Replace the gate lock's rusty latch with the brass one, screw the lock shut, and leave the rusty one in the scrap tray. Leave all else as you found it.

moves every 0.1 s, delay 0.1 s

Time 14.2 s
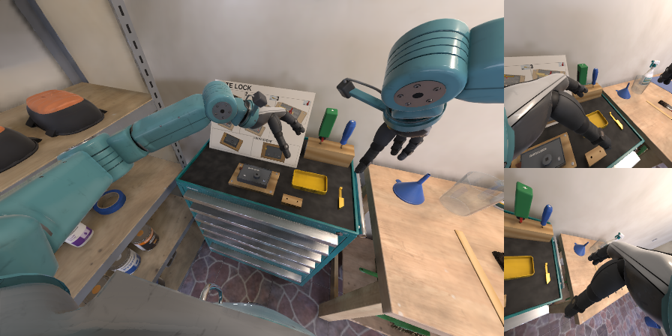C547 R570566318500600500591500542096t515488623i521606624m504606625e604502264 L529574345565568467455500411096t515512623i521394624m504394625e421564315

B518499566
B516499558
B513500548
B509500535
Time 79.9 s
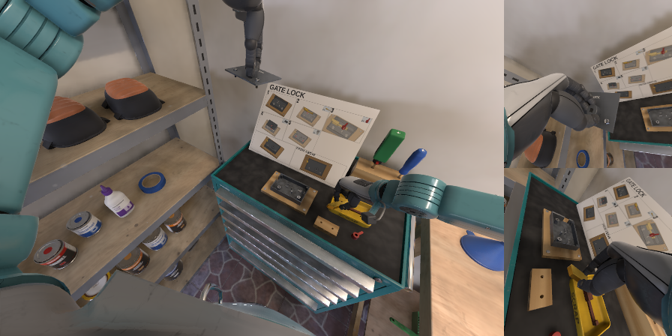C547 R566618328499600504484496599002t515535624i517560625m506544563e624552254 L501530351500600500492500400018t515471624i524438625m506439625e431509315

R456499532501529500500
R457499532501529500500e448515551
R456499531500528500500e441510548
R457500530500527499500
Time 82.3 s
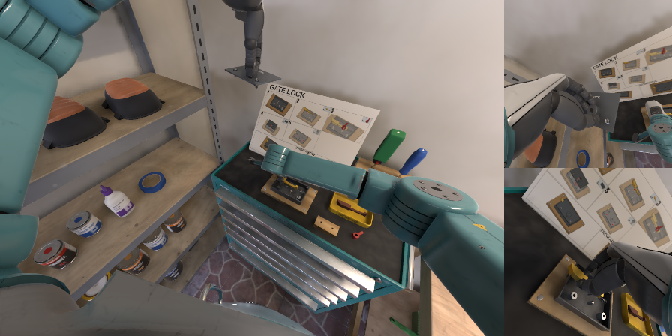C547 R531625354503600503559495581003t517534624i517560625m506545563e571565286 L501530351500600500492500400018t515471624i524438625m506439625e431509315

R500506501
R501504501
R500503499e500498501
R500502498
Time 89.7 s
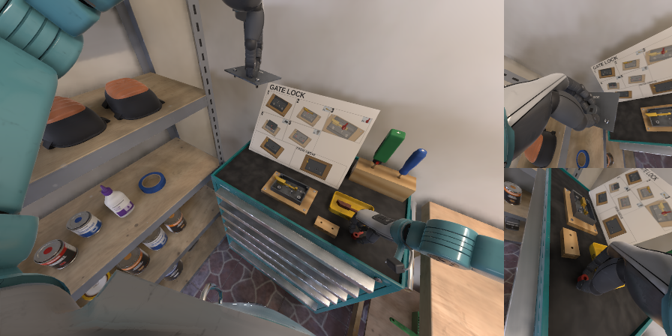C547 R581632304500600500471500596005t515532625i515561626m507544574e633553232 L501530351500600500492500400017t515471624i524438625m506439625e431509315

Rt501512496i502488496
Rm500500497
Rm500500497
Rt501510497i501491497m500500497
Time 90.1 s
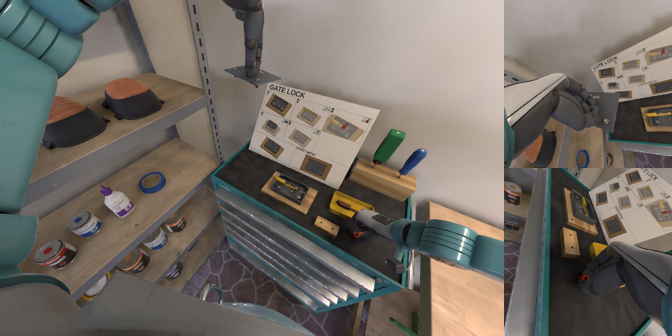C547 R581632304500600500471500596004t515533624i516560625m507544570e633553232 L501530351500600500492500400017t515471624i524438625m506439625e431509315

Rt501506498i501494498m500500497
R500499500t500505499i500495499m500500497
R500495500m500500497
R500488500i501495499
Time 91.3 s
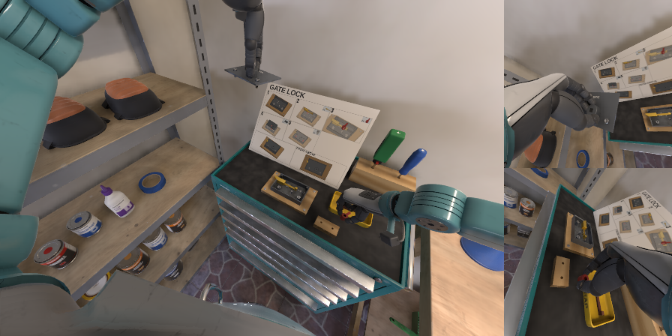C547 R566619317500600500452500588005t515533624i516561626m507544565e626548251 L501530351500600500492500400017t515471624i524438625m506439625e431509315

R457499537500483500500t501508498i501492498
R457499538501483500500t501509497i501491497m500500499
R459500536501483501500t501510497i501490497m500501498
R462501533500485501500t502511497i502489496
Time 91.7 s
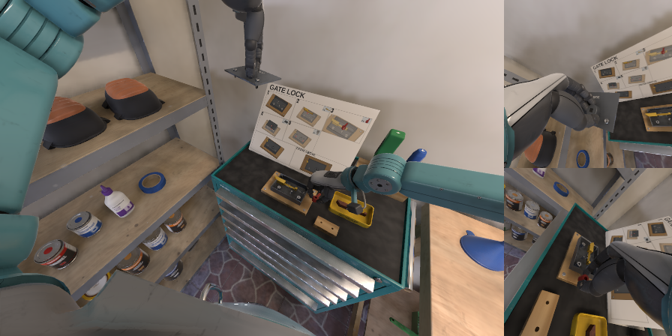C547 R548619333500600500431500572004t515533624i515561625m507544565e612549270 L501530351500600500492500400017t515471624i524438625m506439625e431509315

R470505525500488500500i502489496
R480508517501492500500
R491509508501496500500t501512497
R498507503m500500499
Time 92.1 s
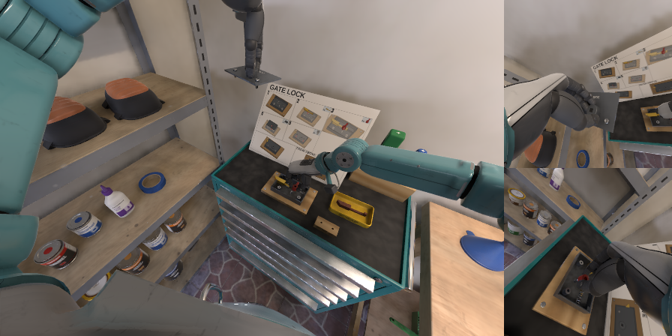C547 R537621342500600499421500561004t516533624i516560625m507545563e602553277 L501531351500600500492500400017t515471624i524438625m506439625e431509315

Rt500508498i501493498e499499501
Rt500505498i500496499m499500500
R500500500m500499502
hold
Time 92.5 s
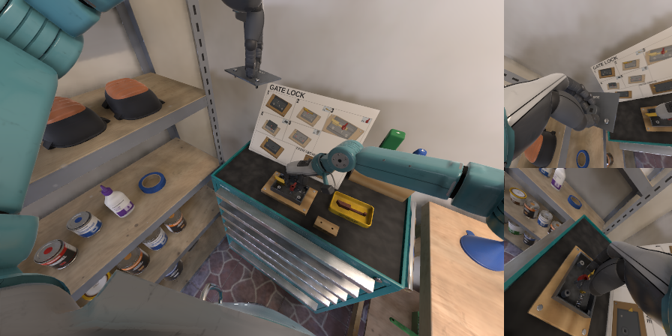C547 R537623343500600500420500561005t516533624i515561625m506545563e601553278 L501530351500600500492500400017t515471624i524438625m506439625e431509315

Rt500505499m500499502
R500500499
R500501499
R500502500500499500500
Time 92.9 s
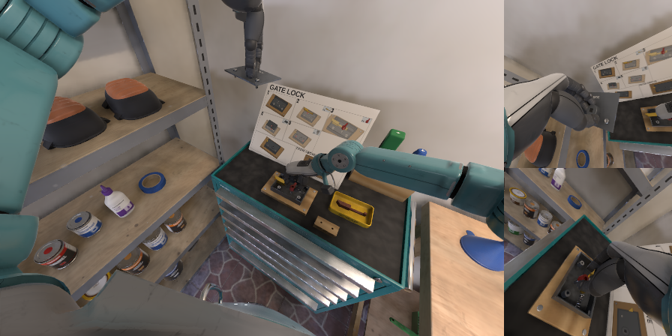C547 R537623343500600500420500561005t516533624i515561625m507544565e601553278 L501530351500600500492500400017t515471624i524438625m506439625e431509315

R500503500
R500503499
R500504499
R500505500
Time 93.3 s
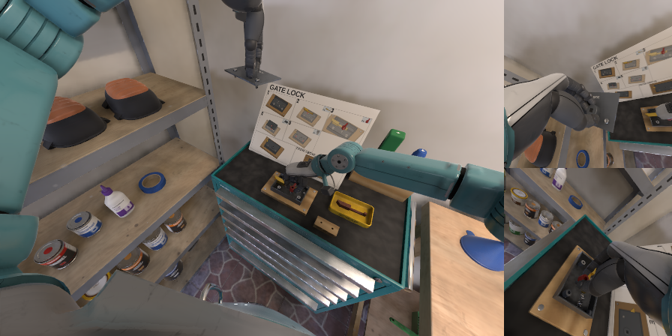C547 R537624342500600500420500560004t516533624i515561625m506544565e601554278 L501530351500600500492500400017t515471624i524438625m506439625e431509315

R500505500
R500505500
R500506500
R499506500
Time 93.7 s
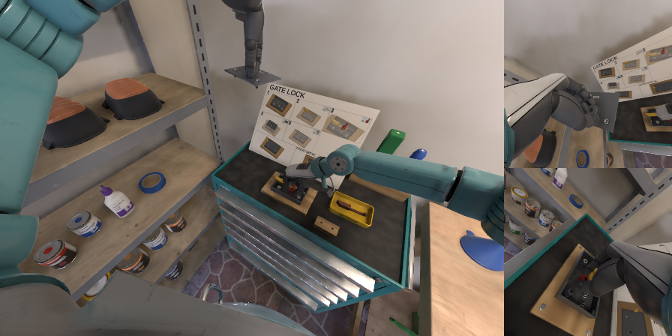C547 R537626343500600500420500560005t516533624i515561625m506544565e601556278 L501530351500600500492500400017t515471624i524438625m506439625e431509315

R499504500
R500503500
hold
hold
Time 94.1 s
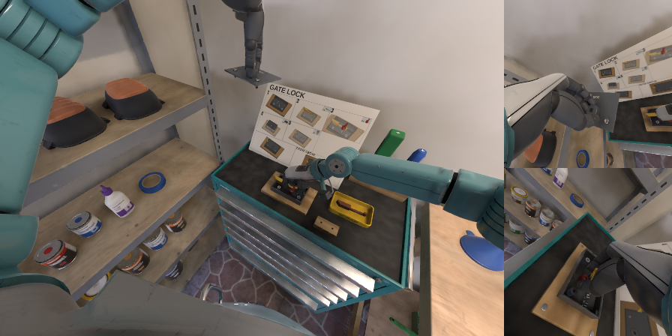C547 R537628342500600500420500560005t516533625i515561625m506544565e600556278 L501530351500600500492500400017t515471624i524438625m506439625e431509315

hold
R500499501t500503499i501497499
Rt500499500i500499500
Ri500501500
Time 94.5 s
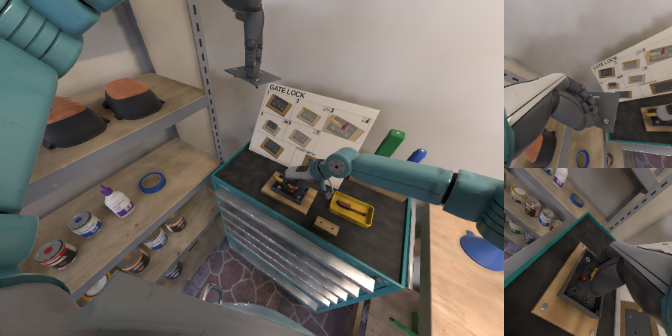C547 R537628343500600500420500560006t516532625i516561625m506544565e600556278 L501530351500600500492500400017t515471624i524438625m506439625e431509315

Rt500499500i500502500
Rt500498500i500503500
Rt500497500i500503500
Rt500497500i500503500
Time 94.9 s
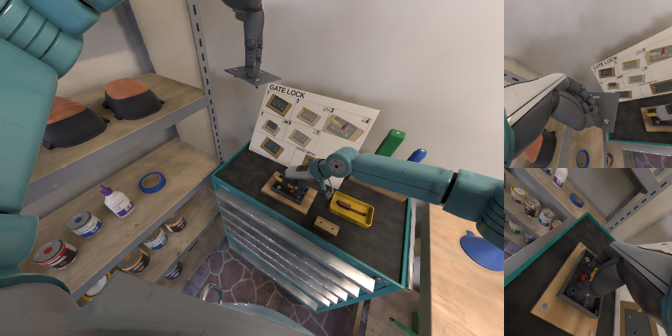C547 R537628343500600500420500560010t516529625i516564625m506544565e600556278 L501530351500600500492500400017t515471624i524438625m506439625e431509315

Rm500500502
R500499499t499499500i499501500m500498504
R500496499i499501500m500498504
R500491500m500498504
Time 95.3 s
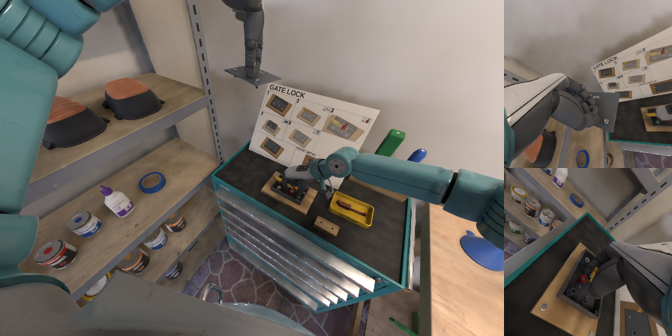C547 R537627342500600500420500560012t515527625i515566625m506542568e600556278 L501530351500600500492500400017t515471624i524438625m506439625e431509315

R501485500m500500502
R504480500499500501500m500500502 Lt500485496i498507498m500508497
R512480500497500502500m500500502 L500501500
R524483499495500504500m500500502 L501504500
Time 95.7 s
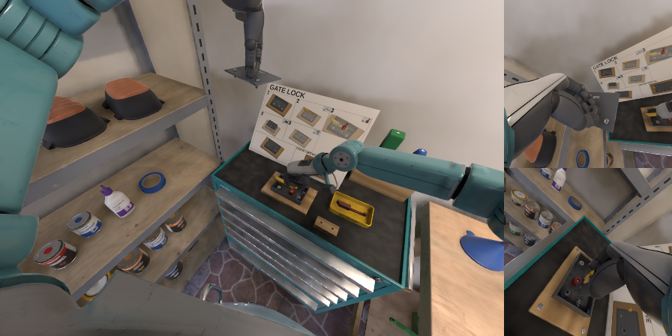C547 R539620343499600498420500560012t515527625i515567625m507542571e603553277 L501531351500600500492500400018t514471624i524438625m506439626e431509315

R538487499491500507500m500501502 L504514500500499500500
R548491499488500508500e512505490 L507524500500498500500
R554493500487499509500e507505493 L509536500500497500500
R555494500487500510500m500501501e502506496 L510544500500497500500
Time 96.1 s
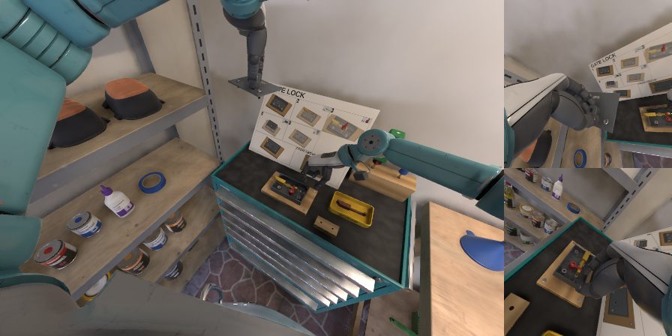C547 R557615342488598483420500560012t515527625i515567625m507542573e608554272 L503540351500600500495500400018t514471624i524438625m506438626e432514317

R552495500488500509500 L511548500500497500500
R546495499489500508500m500501501 L511549500500497500500
R534497499491500506500 L511549500500496500500e509519506
R522498500494500503500 L511549500500496500500
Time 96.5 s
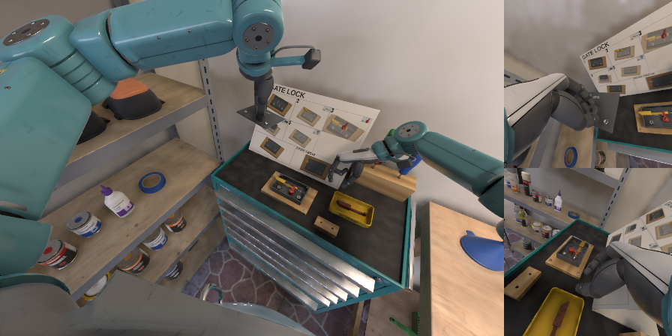C547 R576613341475592469420499560013t515527625i515567625m507543574e604557275 L507561351500600500500500400018t514471624i524438625m506438626e435522320

R510499500497499501500 L511548500500497500500
R503499500 L512547499500497500500
L514546498500496499500
L517543496501496499500
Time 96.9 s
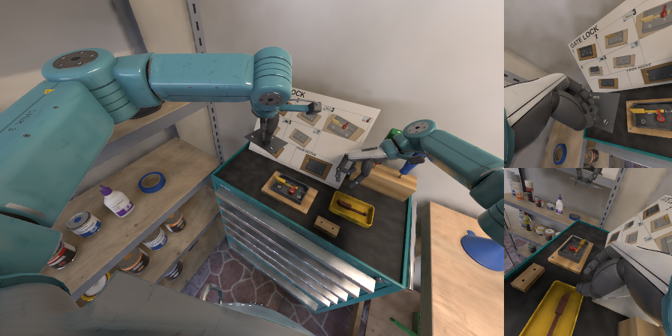C547 R578612341475591466420500559013t515527625i515567625m507543574e602556277 L513581351500600500505500400018t514471624i524438625m506438626e441532322

L523538493502496499500e525519501
L528533490502495498500e531517499
L531530488502495498500e534517497
L532529487502495498500e534518495
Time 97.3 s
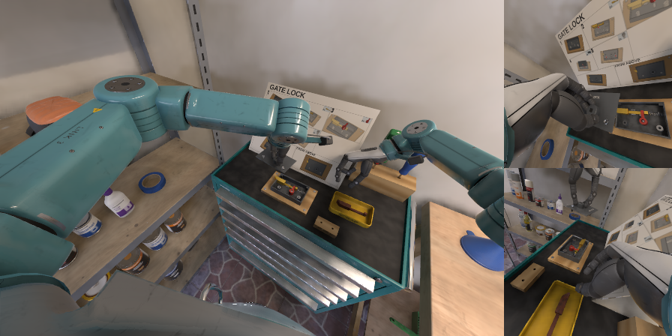C547 R578613341475591466420500559013t515527625i515567625m507543574e601557277 L524597347502600502512502401018t514471624i524438625m506438626e453541322

L531528488502495498500e533517493
L527527489502495498500
L520526492502497498500m500510496
L513524495
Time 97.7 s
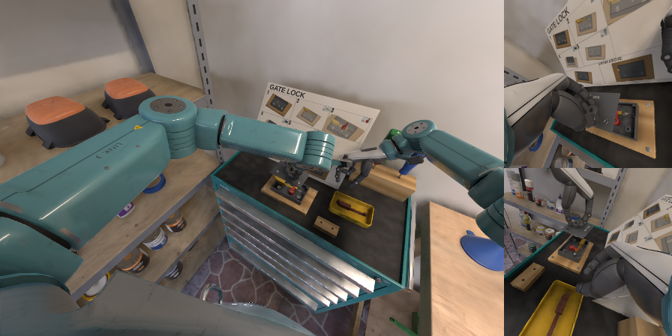C547 R578613341475591466420500559013t515527625i515567625m507543574e601556277 L535608343504600505519504402018t514471624i524438625m506438626e466548318

L506522498501499499500
L501519499
L500514499
L499509500
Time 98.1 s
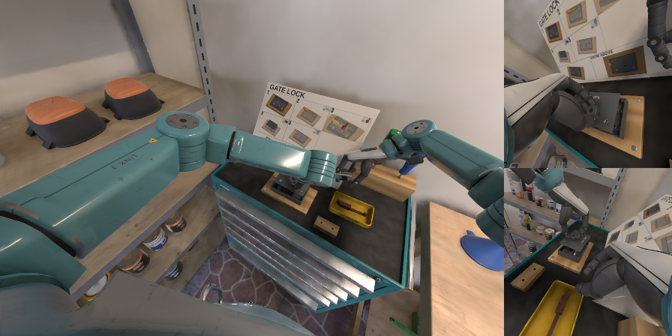C547 R578613341475591466420500559013t515527625i515567625m507543574e601556277 L537617342505600505520504402018t514471624i524438625m506439626e468554317

hold
hold
hold
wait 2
L501501500500499501500
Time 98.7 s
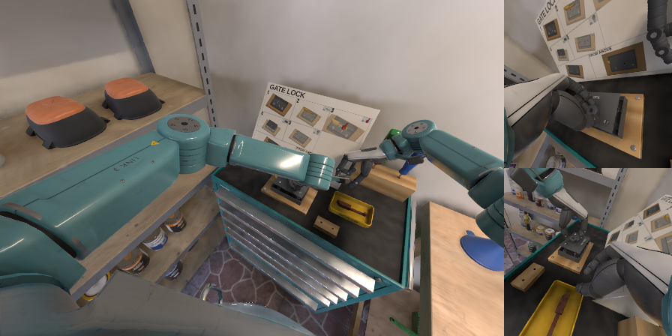C547 R578613341475591466420500559013t515527625i515567625m507543574e601556277 L537618342505600505520504402018t514471624i524438625m506439626e468554317

L501503500500498502500
L501505500500498502500
L500505500
L500505500500499501500
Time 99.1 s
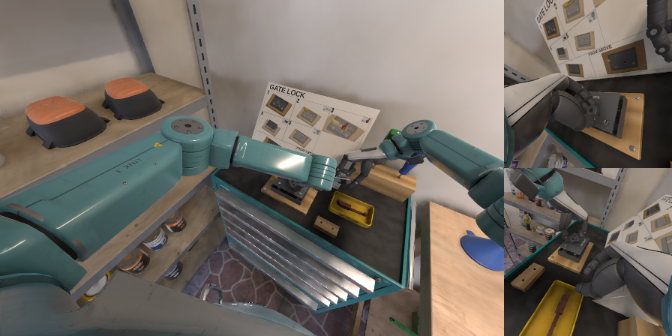C547 R578613341475591466420500559013t515527625i515567625m507543574e601556277 L537620342503600505522505402018t514471624i524438625m506439626e470555316

L500504501
L501502501
L501500501
L499499501
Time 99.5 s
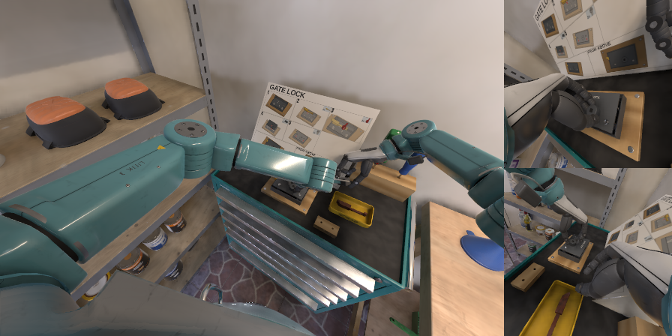C547 R578613341475591466420500559013t515527625i515567625m507543574e601556277 L537621343502600505522505403018t514471624i524438625m506439626e471556315

L498499501
L497499499
L498500497
L500500497
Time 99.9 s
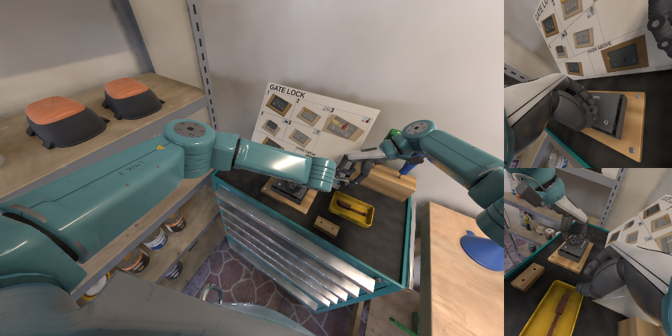C547 R578613341475591466420500559013t515527625i515567625m507543574e601556277 L536621343502600505522505403018t514471624i524438625m506439626e470556316

L502500497
L503499499
L503499501
L502499503e502496500
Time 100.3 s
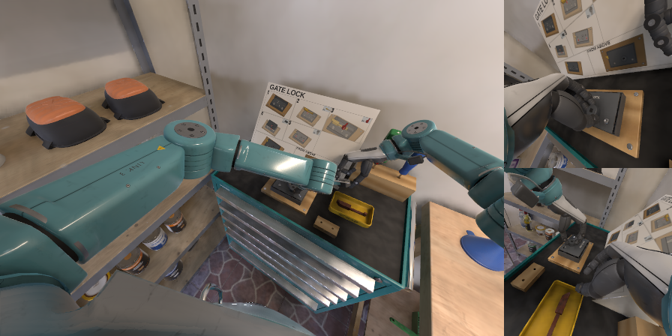C547 R578613341475591466420500559013t515527625i515567625m507543574e601556277 L537621342502600505522505403018t514471624i524438625m506439626e471557315

L500500503
L498500503
L497500501
L497499499
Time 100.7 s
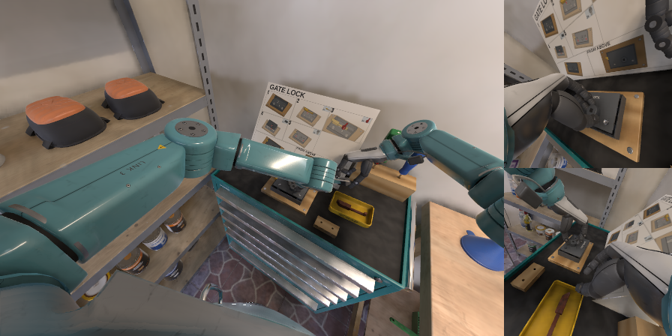C547 R578613341475591466420500559013t515527625i515567625m507543574e601556277 L537621343502600505522505403018t514471624i524438625m506439626e470556316

L498499497
L500500498
L502500499t502485495m500510495
L502500500
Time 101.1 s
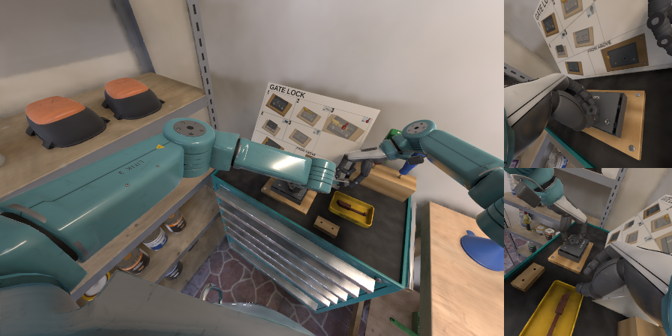C547 R578613341475591466420500559013t515527625i515567625m507543574e601556277 L536622342502600505522505403018t514471624i524438625m506439626e470556316

hold
hold
hold
L500501501500501500500
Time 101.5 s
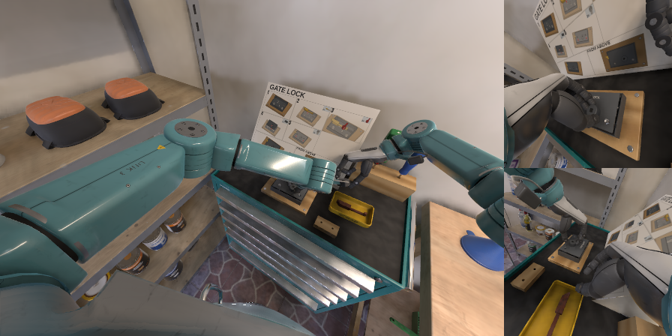C547 R578613341475591466420500559013t515527625i515567625m507543574e601556277 L537622342502600505522505403018t515471624i524438625m506439625e471556315

L500503501
L499503501500501500500
hold
L498501500
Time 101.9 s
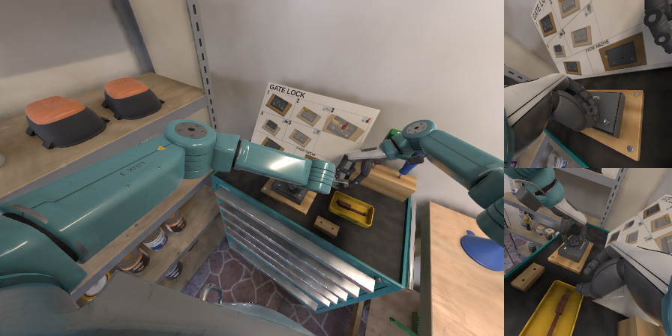C547 R578613341475591466420500559013t515527625i515567625m507543574e601556277 L537623343502600505521505402018t515471624i524438625m506439625e470557315

L498501499
L500500498
L501500499
hold
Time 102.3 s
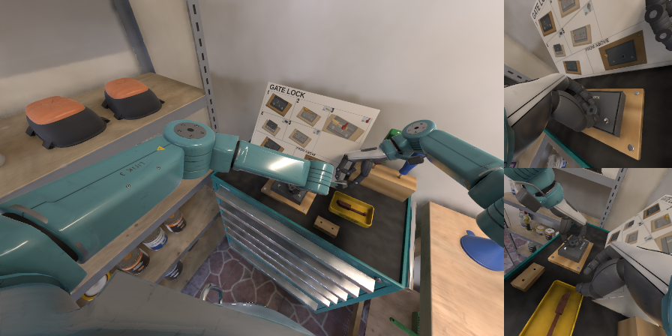C547 R578613341475591466420500559013t515527625i515567625m507543574e601556277 L536623342502600505521505402018t515471624i524438625m506439625e470557315

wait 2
Lt500492498i499504499m500505498
L500499501t500500501i500501500m500501500
Lt500501500i500499500m500499500
Lt500501500i500498500m500498500
Lt500501499i500497499m500498499
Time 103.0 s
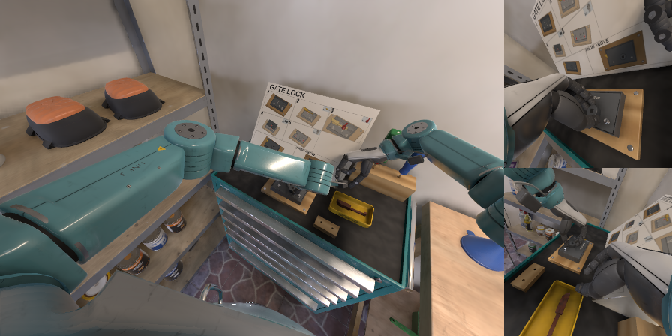C547 R578613341475591466420500559013t515527625i515567625m507543574e601556277 L537623343502600505521505402021t515474624i524437625m506437626e470557315

L500500500t500502500i500497500m500497500
Lt500507500i500492500m500491500
Rt500499500i500501500m499500501
Rt500492501i500510502m499501507 Lt501503500
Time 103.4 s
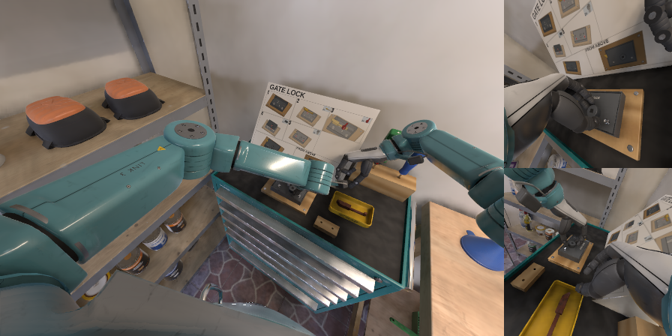C547 R578613341475591466420500559013t515527625i515567625m507543574e601556277 L537623343502600505521505402034t515479624i524430625m506430625e470557315

Rt500478502i502523502m498511531 Li500498500
Rt500467500i505531500m498538548
Rt500470497i507527497m500553542 Lt500499500
Rt500480496i506517496m502551520
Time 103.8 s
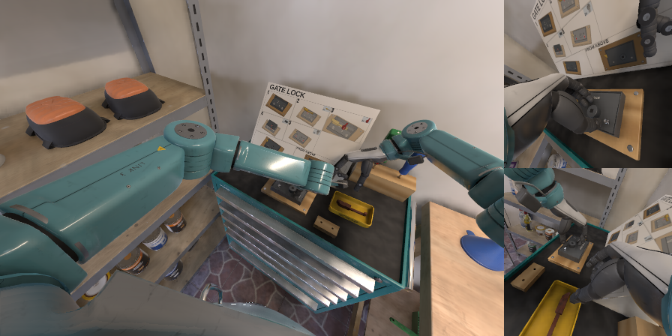C547 R578613341475591466420500559075t515497625i519598626m504574622e601556277 L537623343502600505521505402036t515479624i524428625m506428625e470557315

Ri505508498m502531503
Rm501514499
hold
R500497500m500502500 L500498500
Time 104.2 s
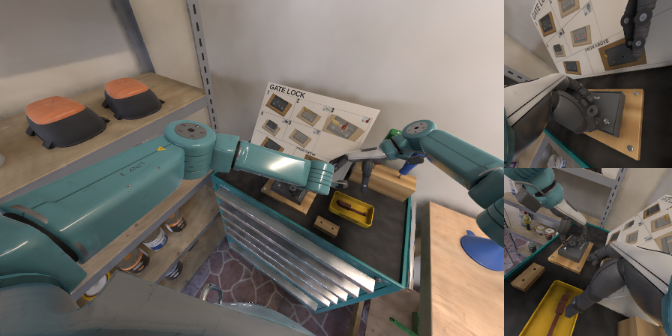C547 R578613341475591466420500559096t515488623i524604625m506605625e601556277 L537623343502600505521505402036t515479624i524428625m506428625e470557315

R500491500500501500500 L500494500
R502482501500504499500t500505501i500495501m500495500 L500487500
R505473502500509497500t500510502i500489501m500489500 L500480500499500499500
R509466504501516495500t500513501i500489500m500488500e529477480 L498474500499502497500t500505500i500494500m500495500e489484507
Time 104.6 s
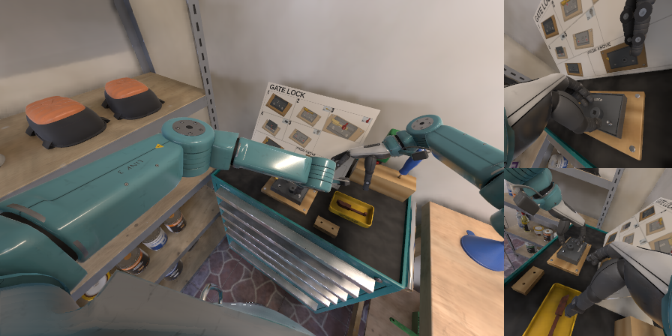C547 R579606341475591468423502564092t515492624i524599627m506601625e607553274 L537618343503600505521504402036t515479624i524428625m506428625e469554316

R512464506501523493500t500513500m500488500 L496468501499506493500t500511500i500489500m500489500e478482510
R514465507501528492500t500510500i500493499m500490500 L493466501498510488500t500516500i500484500m500484500e462481513
R514465507501530491500t500504500i500496500m500495500 L491464502496515483500t500518500i500483500m500483500e447485513
R514465508501531491500t500502500i500499500m501500500 L489463503495518479500t500515500i500486500m500486500
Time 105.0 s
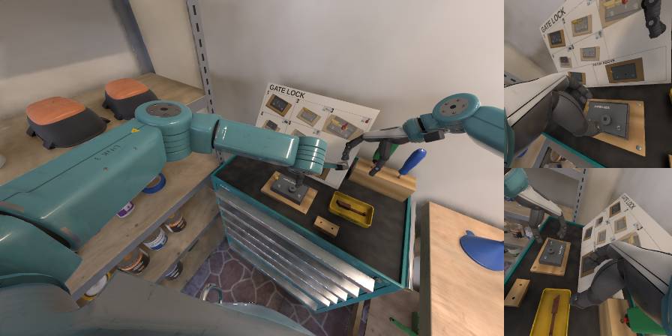C547 R585591345476595478453508588067t515505625i524588625m506588625e618541264 L535604343519598500507499400066t515493624i524412625m506412626e454547321

R515465508502531491500t500507500i500498500m500498500 L489462504495519477500
R516466509501531491500t500501500i500499500m500498500 L488462504495519477500
R517467509501531491500t500505500i500497500m500496500 L489462504495519477500
R521472513501531491500t500498500i500499500m500499500e494471501 L490464504495519477500e452499491
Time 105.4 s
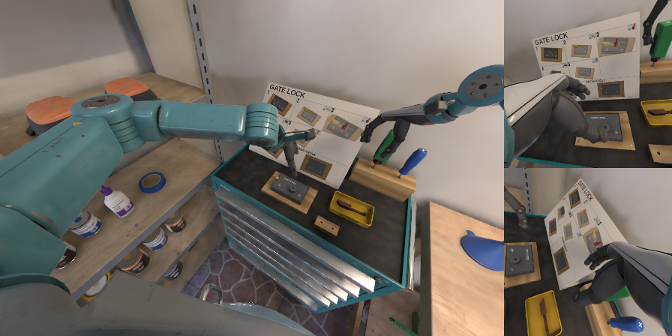C547 R592577349482598490497509600063t515509625i524587625m506586625e621529259 L531588344548587485479495402084t515503624i524404625m506404626e430546321

R529480518501530490500 L490467504496518478500
R537488522501530490500 L491471504496515481500
R541496525501529491500 L494479504497511486500
R539499523501525492500 L497487503498506491500
